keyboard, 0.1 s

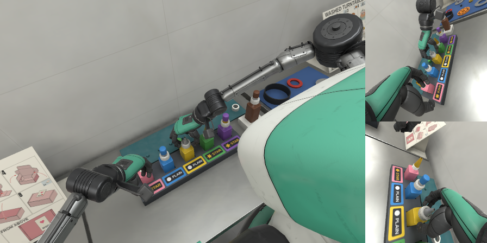R -49 655 474, 1 100 1, -100 1 9, 42, tips 15 18 125, 24 75 125, 6 75 126, -10 40 64, -21 39 59. L -168 561 280, 0 100 0, -26 0 -97, 40, tips 14 -20 124, 24 -74 125, 6 -75 126, -10 -40 66, -21 -39 60. Base. Camera 776, -7 74 66, 100 10 0

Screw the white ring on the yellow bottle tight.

R> w1 q5 ring 0 0 1 L> x1
